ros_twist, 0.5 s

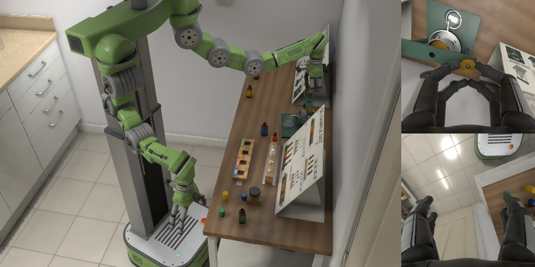R 414 -318 172, 0 0 -100, 0 100 0, 126, tips 18 -74 147, 18 74 147, -18 74 147, -18 -74 147. L 503 599 178, 0 0 -100, -63 78 0, 23, tips 18 18 146, 18 -20 147, -18 -7 142, -18 7 142. Base. Camera 1014 -1020 1350, -45 61 -66, 83 55 -6

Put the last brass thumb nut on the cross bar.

right_twist: {linear: {x: 0.000, y: -0.001, z: 0.000}, angular: {x: 0.00, y: 0.00, z: 0.00}}
right_gripper: {position: 0.126}
right_thumb: {thumb_x: 0.000, thumb_y: 0.000, thumb_z: 0.000}
right_index: {index_x: 0.000, index_y: 0.000, index_z: 0.000}
right_middle: {middle_x: 0.000, middle_y: 0.000, middle_z: 0.000}
right_ring: {ring_x: 0.000, ring_y: 0.000, ring_z: 0.000}
left_twist: {linear: {x: 0.002, y: -0.033, z: -0.001}, angular: {x: 0.01, y: 0.00, z: -2.07}}
left_gripper: {position: 0.008}
left_thumb: {thumb_x: 0.000, thumb_y: 0.000, thumb_z: 0.000}
left_index: {index_x: 0.000, index_y: 0.000, index_z: 0.000}
left_middle: {middle_x: 0.000, middle_y: 0.000, middle_z: 0.000}
left_ring: {ring_x: 0.000, ring_y: 0.000, ring_z: 0.000}
cmd_vel: {linear: {x: 0.000, y: 0.000}, angular: {z: 0.000}}
